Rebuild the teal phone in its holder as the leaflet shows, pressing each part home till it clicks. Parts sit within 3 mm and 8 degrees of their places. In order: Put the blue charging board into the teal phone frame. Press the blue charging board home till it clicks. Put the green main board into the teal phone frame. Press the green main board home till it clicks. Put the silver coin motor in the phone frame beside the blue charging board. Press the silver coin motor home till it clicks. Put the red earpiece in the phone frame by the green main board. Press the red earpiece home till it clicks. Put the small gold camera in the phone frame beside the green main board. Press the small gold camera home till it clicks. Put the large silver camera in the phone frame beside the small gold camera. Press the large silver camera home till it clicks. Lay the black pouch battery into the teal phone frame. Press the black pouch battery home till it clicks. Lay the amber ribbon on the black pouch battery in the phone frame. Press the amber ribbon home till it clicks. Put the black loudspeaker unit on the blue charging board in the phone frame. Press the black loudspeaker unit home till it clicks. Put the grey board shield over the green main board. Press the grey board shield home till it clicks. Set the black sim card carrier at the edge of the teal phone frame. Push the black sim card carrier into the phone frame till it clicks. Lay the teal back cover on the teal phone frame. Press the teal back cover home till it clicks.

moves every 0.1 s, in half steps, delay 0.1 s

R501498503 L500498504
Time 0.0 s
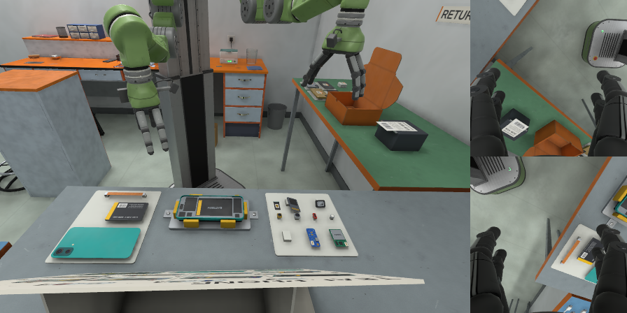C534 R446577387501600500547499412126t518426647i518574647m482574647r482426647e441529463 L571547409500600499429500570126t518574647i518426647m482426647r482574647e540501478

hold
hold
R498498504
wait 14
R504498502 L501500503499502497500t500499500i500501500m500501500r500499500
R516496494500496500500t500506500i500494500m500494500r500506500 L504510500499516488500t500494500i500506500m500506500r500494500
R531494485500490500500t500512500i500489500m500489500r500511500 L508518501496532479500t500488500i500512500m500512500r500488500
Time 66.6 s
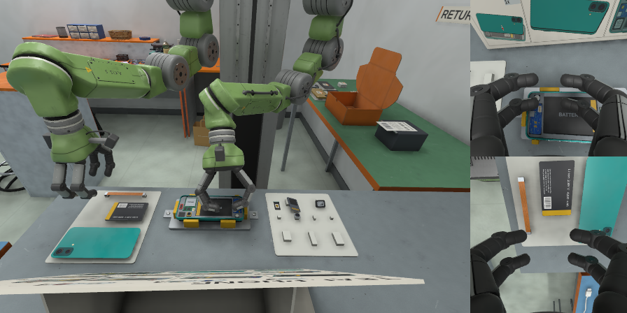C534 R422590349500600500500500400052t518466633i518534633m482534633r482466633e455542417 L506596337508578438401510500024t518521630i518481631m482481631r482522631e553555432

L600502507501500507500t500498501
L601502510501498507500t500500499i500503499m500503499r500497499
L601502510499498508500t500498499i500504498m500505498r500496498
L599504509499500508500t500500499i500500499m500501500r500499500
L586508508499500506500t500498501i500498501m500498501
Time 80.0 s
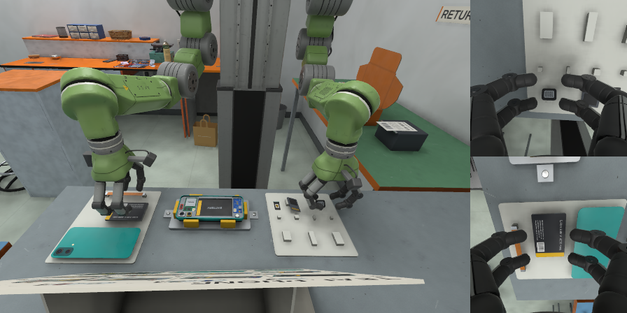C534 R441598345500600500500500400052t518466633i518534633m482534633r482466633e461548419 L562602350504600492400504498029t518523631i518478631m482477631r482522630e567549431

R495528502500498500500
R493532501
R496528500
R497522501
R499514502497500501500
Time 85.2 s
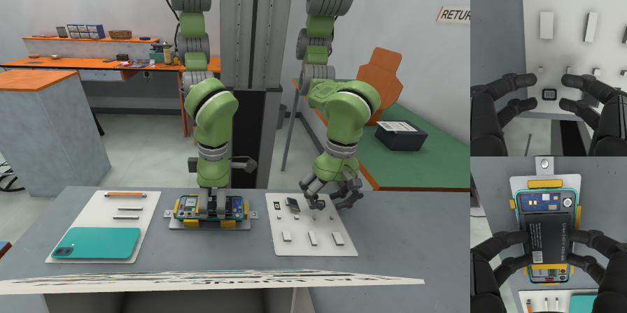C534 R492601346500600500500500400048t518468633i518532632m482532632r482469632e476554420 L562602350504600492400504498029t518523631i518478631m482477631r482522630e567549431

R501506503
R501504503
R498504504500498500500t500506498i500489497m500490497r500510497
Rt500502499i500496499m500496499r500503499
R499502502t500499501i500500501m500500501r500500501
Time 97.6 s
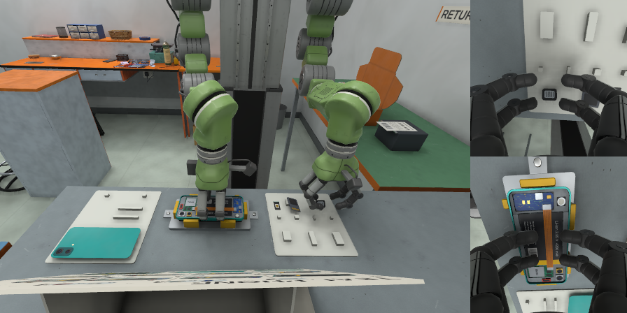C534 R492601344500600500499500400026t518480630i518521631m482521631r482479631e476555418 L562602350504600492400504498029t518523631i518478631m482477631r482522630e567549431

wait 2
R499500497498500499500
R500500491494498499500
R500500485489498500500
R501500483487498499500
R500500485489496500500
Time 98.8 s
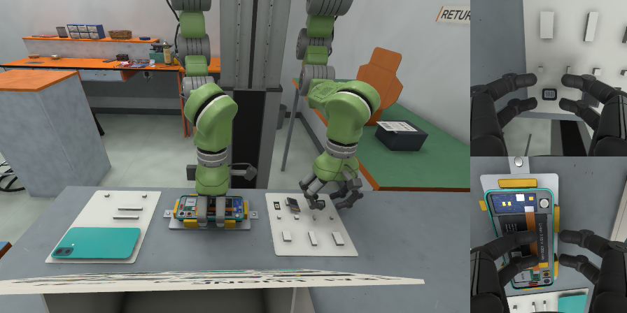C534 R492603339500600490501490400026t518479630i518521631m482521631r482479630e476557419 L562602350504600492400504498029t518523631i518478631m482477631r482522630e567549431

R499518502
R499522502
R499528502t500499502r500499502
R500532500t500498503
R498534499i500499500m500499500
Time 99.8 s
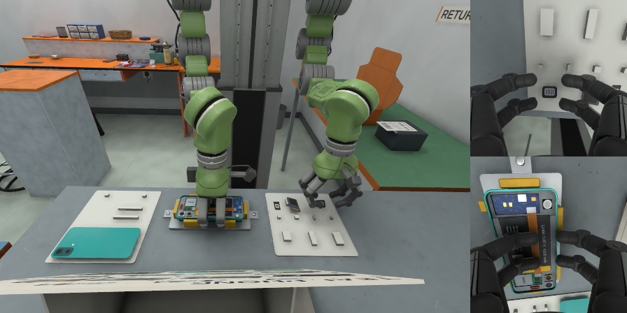C534 R492604340500600490501490400019t518481626i518517629m482517629r482481625e476558418 L562602351504600492400504498029t518523631i518478631m482477631r482522630e567549431

R499528497i500501500m500501500
R499514497i500501500
R499498497i500502500m500502500
R499484497i500502501m500502501r500499504
R496474500t500499502i500502501m500502501
R482464505t500496505i500506504m500506504r500495504
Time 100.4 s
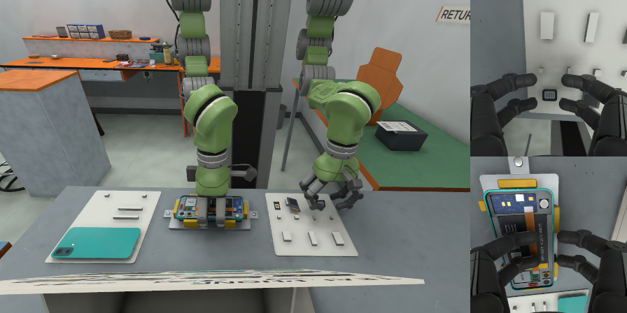C534 R492601338500600491501491400022t518480630i518519630m482519630r482480630e476557418 L562603349504600492400504498029t518523631i518478631m482477631r482522630e567549431

R462462512500500500500t500487510i500514509m500514509r500487509
R433470514503500499500t500481511i500520511m500520511r500481511
R409480512504500500500r500484508
R398486512504500500500t500493502
R396488513504500500500
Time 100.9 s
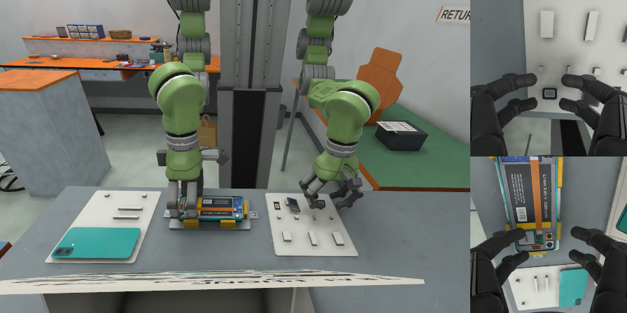C534 R475594341500600492501492400061t518461642i518538642m482538642r482461642e472554420 L562602350504600492400504498029t518523631i518478631m482477631r482522630e567549431

R395488515505500502500r500499500
R397488516505500502500i500501500m500501500
R397488516504500502500
R397488516504500502500t500499501
R395488515505502502500
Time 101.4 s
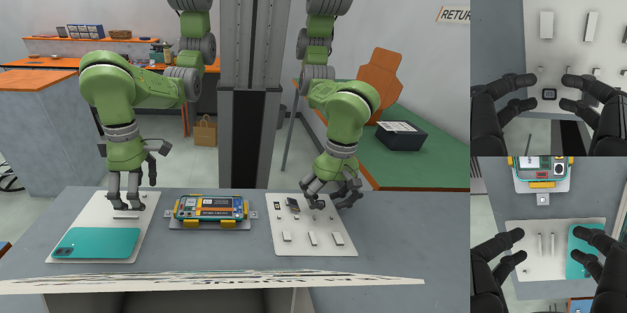C534 R447591345501600496501496400063t518461641i518540642m482540642r482460642e464551420 L562602350504600492400504498029t518523631i518478631m482477631r482522630e567549431

R398488512505502502500
R415492510504500502500
R434496510
R457498509
R475498507
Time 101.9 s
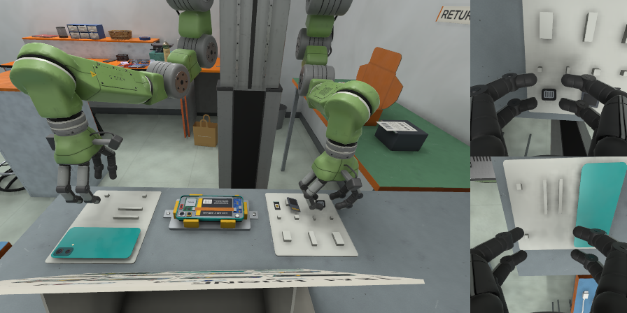C534 R423590348501600500501500400064t518460642i518540642m482540642r482460642e455547416 L561602350504600492400504498029t518523631i518478631m482477631r482522630e567549431

R490498502
hold
Re500482500
Re502482501 Le501502498
hold
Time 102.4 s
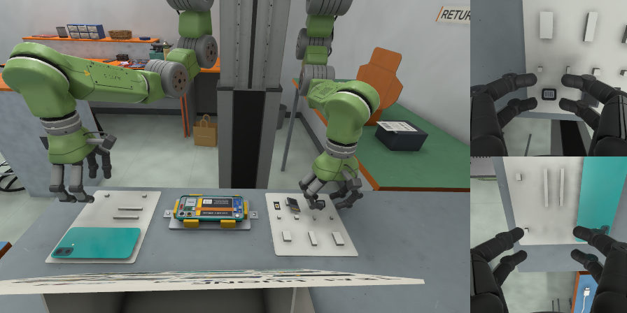C534 R421590348500600500501500400064t518460642i518540642m482540642r482460642e454546415 L561602350504600492400504498029t518523631i518478631m482477631r482522630e567549431

R501498503500500500500
hold
L501500503
L501512503501500498500
L501524503
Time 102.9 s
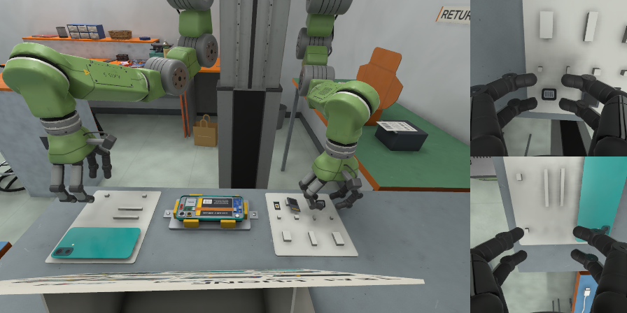C534 R421590348500600500501500400064t518460642i518540642m482540642r482460642e454544416 L562603350504600492400504498029t518523631i518478631m482477631r482522630e567549431

L501522503501502498500
L501516503t500497500i500503500m500503500r500497500
L499508502t500491500i500508500m500509500r500492500
L499504502t500499500i500501500m500501500r500499500
Lt500498498i500504498m500504498r500496498
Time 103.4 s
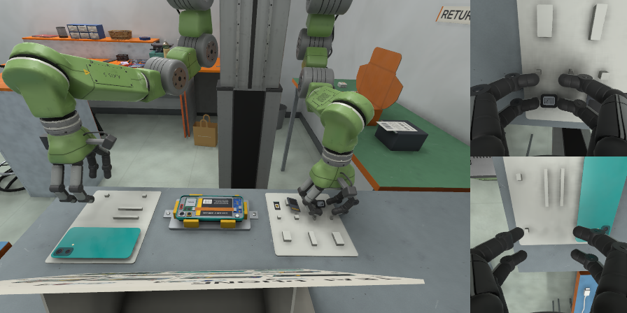C534 R421590348500600500501500400064t518460642i518540642m482540642r482460642e454544416 L561607350505600493400505499019t518517631i518482631m482482631r482518631e567551431

Lt500498500i500504500m500504500r500496500
hold
Lt500497501i500504501m500499501r500501501
Lt500496500i500503500m500499499
Lt500501499i500501499m500503498r500497498
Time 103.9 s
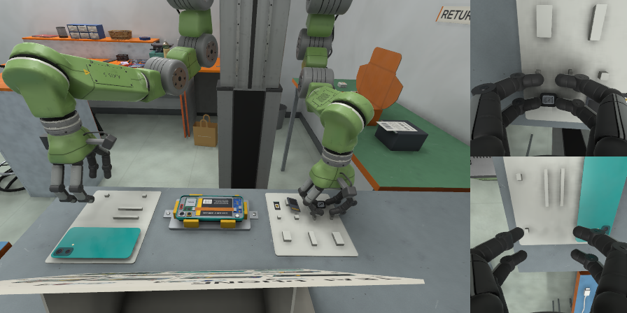C534 R421590348500600500501500400064t518460642i518540642m482540642r482460642e454544416 L561608350505600493400505499012t518515631i518487631m482483632r482518631e567551431

Lt500499498i500504498m500507497r500493497
Lt500497498i500506497m500510496r500490496
L501494503t500496498i500507496m500511495r500489495
L501488503i500505498
L501484503i500502499
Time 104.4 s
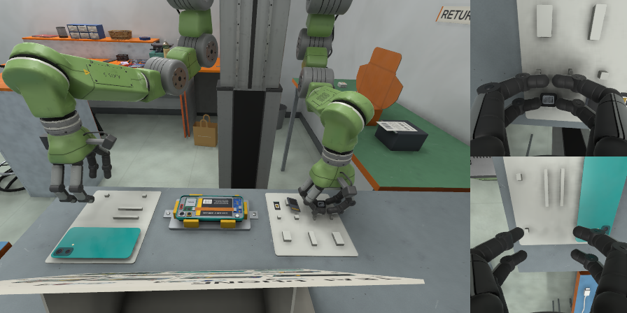C534 R421590348500600500501500400064t518460642i518540642m482540642r482460642e454544416 L561607350505600493400505498001t518511628i518494627m482483631r482518631e567551431

L502482501
L502480501
L501482503
L501490503
hold
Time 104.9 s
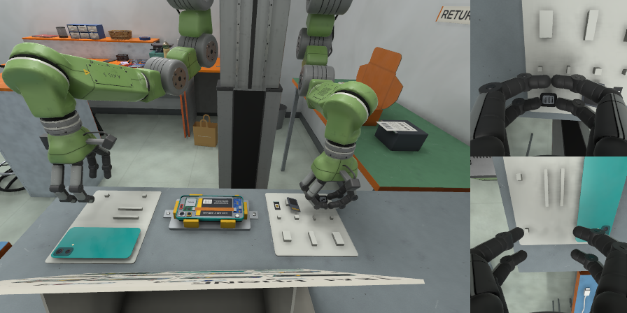C534 R421590348500600500501500400064t518460642i518540642m482540642r482460642e454544416 L561602350505600493400505498000t518510628i518495627m482483631r482518631e567549431

hold
L501498503496492498500
L502498505493484495500
L503498508491476491500
L502496510487466490500
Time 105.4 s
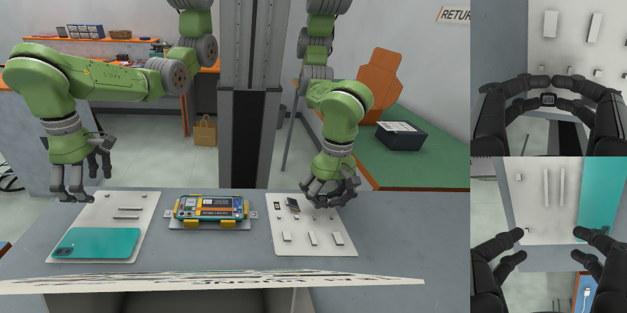C534 R421590348500600500501500400064t518460642i518540642m482540642r482460642e454544416 L562602350509599490401508490000t518510628i518495627m482483631r482518631e567550432

L501496512484458486500
L501498512483452484500
L503498512481448483500
L503498512481448483500
L502496510481448483500
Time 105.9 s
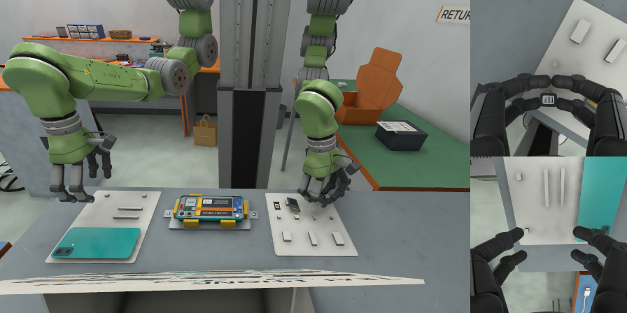C534 R421590348500600500501500400064t518460642i518540642m482540642r482460642e454544416 L563601353528594483416516448000t518510628i518495627m482483631r482518631e566553437

L502496510481448483500
L501498512481448483500
L502498510481450483500
L504498511481450483500
L504496511480448485500
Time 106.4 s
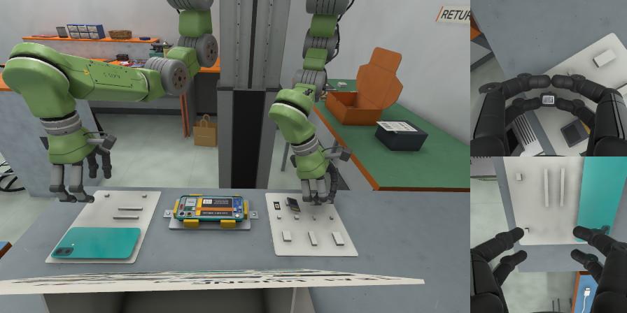C534 R421590348500600500501500400064t518460642i518540642m482540642r482460642e454544416 L564600355553584487458513410000t518510628i518495627m482483631r482518631e562554434

L502498510480448485500
L501500507481450483500
L502500505486460487500
L504502506491472491500
L504508506495486496500
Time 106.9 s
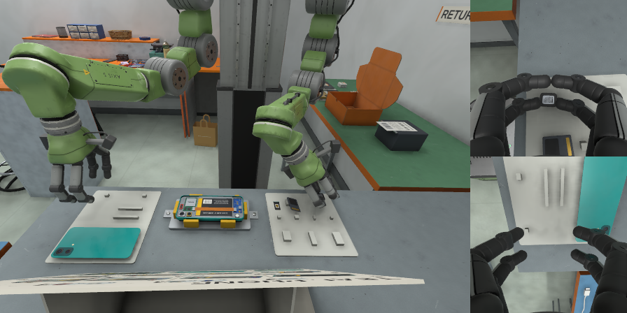C534 R421590348500600500501500400064t518460642i518540642m482540642r482460642e454544416 L565600357566575499497501400000t518510628i518495627m482483631r482518631e558553428

L502512505498496499500
L503510503
L501508503
L502506501
L502504501
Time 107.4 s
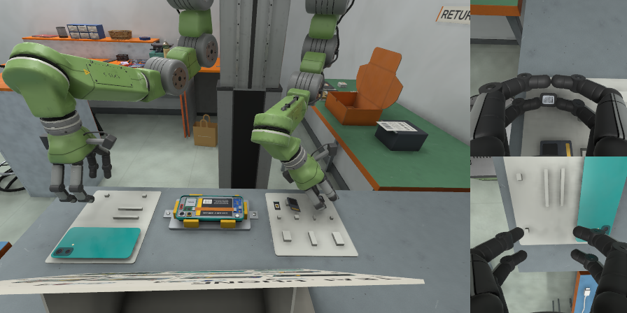C534 R421590348500600500501500400064t518460642i518540642m482540642r482460642e454544416 L565603358567574500501500400000t518510628i518495627m482483631r482518631e558554426

L502504501
L501502503
Lt500503501i500496501m500508496r500493496
Lt500507502i500489503m500501498r500499498
Lt500510502i500485503m500497499r500503499
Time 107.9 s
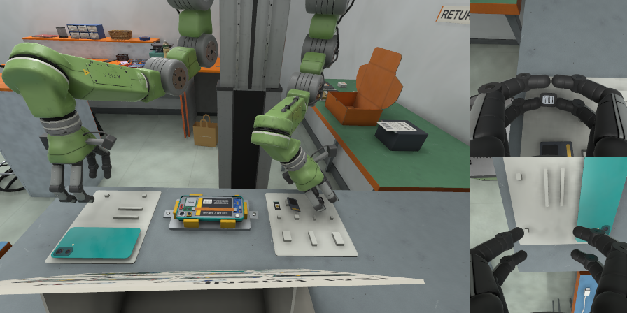C534 R421590348500600500501500400064t518460642i518540642m482540642r482460642e454544416 L565604358567574500501500400007t518513629i518491628m482483631r482518631e558554427

Lt500508502i500488503m500496500r500504500
Lm500496500
hold
Lm500499500
hold
L502492501
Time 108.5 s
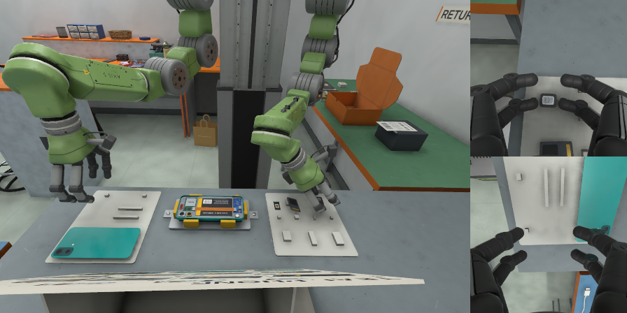C534 R421590348500600500501500400064t518460642i518540642m482540642r482460642e454544416 L565604358567574500501500400026t518521631i518479631m482479630r482521631e558554427

L502486501
L501488503
hold
hold
hold
L500486500500510500500t500498499i500502499m500502499r500498499
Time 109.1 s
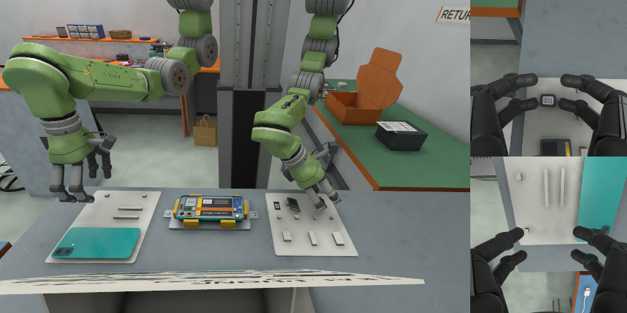C534 R421590348500600500501500400064t518460642i518540642m482540642r482460642e454544416 L565602358567574500501500400026t518521631i518479631m482479630r482521631e558553427

L498476499500522500500t500496498i500505498m500505498r500494498
L498476499502534501500t500499500i500502500m500501500r500498500
L498480499502546501500i500499501r500501501
L499488502501554503500r500502501
L501494503501556503500m500499501
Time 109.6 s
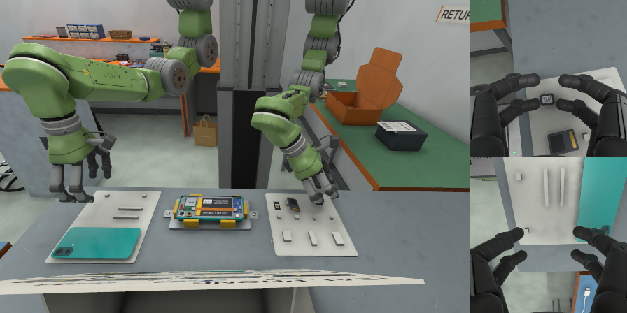C534 R421590348500600500501500400064t518460642i518540642m482540642r482460642e454544416 L564597357564575485476501403022t518519630i518481630m482481630r482519630e561554434

L502498501502556501500
L500498500502558501500
L502500501501558503500
L502500501501558503500
L502500501501558503500
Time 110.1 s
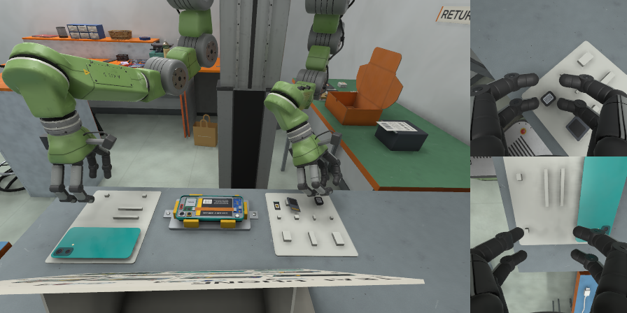C534 R421590348500600500501500400064t518460642i518540642m482540642r482460642e454544416 L563596356546577455429502430024t518520631i518480631m482480631r482520631e570557451

L503498499501558503500
L503500499501558503500
L501502498501556503500e494504543
L499506497501548503500
L498512495499538502500
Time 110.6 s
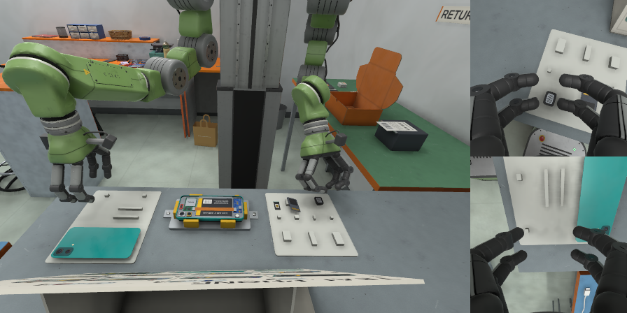C534 R421590348500600500501500400064t518460642i518540642m482540642r482460642e454545416 L562597354515579440403501477024t518520631i518480631m482480631r482520631e574557466

L498512495500526500500
L499510497500516500500
hold
hold
hold
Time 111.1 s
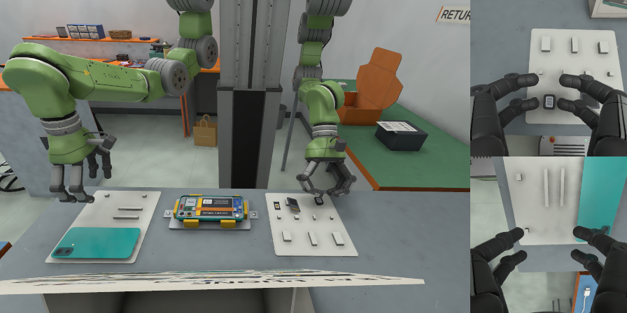C534 R421590348500600500501500400064t518460642i518540642m482540642r482460642e454545415 L561599353501579438400500499024t518520631i518480631m482480631r482520631e571558468

L499512502500504500500
L497524503500506500500
L498522504500504500500
L499514502t500497500i500503500m500503500r500497500
L499508502t500495500i500505500m500505500r500495500
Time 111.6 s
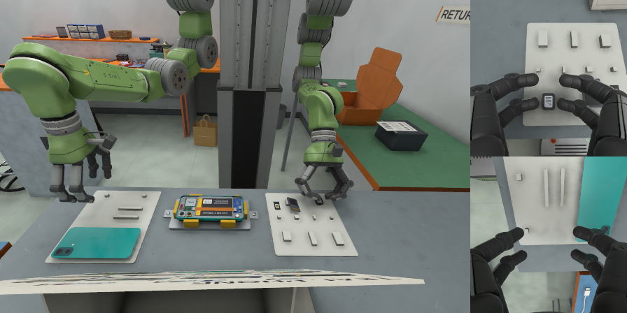C534 R421590348500600500501500400064t518460642i518540642m482540642r482460642e454545415 L561603353499579438400500502024t518520631i518480631m482480631r482520631e571558468

Re500498500 L501504503t500495500i500505500m500505500r500495500e498510499
Li500505500m500505500r500495500
Lt500497500i500505500m500505500r500495500
Lt500497500i500505500m500501500r500499500
Lt500497500m500500499r500500499
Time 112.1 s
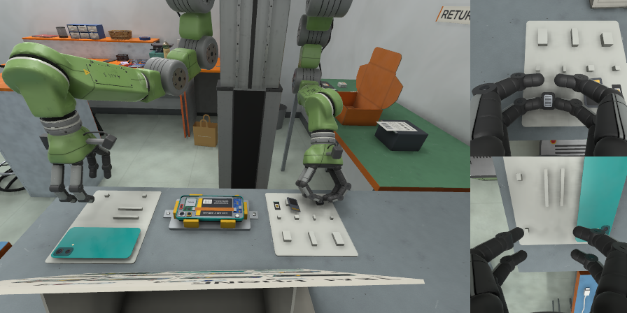C534 R421590348500600500501500400064t518460642i518540642m482540642r482460642e454544416 L561604353499579438400500502010t518513631i518487631m482485632r482515632e571560468

Lt500501499i500501499m500503498r500497498
Lt500500499i500503498m500506497r500494497
Lt500498498i500506496m500509496r500491496
Lt500496498i500507496m500511495r500489495
L500494500
L500488500i500502499
